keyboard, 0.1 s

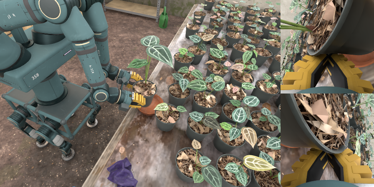R 23 602 513, 88 46 10, 48 -86 -20, 0. L 16 603 645, 93 35 -13, -37 90 -24, 0. Camera 1305, 2 72 69, 100 -3 0

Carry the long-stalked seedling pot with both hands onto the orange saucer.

R> d8 f4 w2 L> d8 f3 w2
